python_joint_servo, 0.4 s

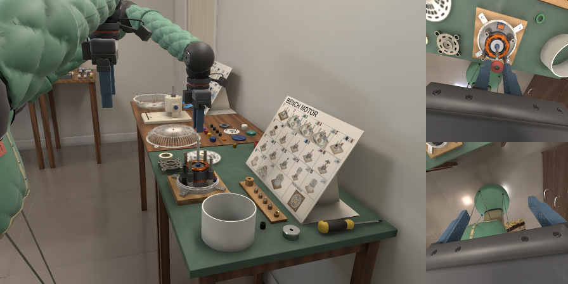R joints 127 54 -87 132 -51 100 -98, 454 -184 368, 0 0 -100, 0 -100 0, 110. L joints 124 29 -113 108 117 -77 75, 693 24 217, 0 0 -100, 8 -100 0, 23. Torso joints 515. Camera 512 -947 540, 21 91 -35, 98 -22 3
right.servo_j([2.219, 0.950, -1.510, 2.303, -0.895, 1.738, -1.718])
right.gripper.move(0.110)
left.servo_j([2.165, 0.505, -1.974, 1.888, 2.035, -1.341, 1.306])
left.gripper.move(0.023)
torso.move(0.515)

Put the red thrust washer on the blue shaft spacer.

right.servo_j([2.220, 0.949, -1.509, 2.303, -0.894, 1.738, -1.716])
left.servo_j([2.156, 0.506, -1.979, 1.893, 2.024, -1.333, 1.310])
left.gripper.move(0.000)
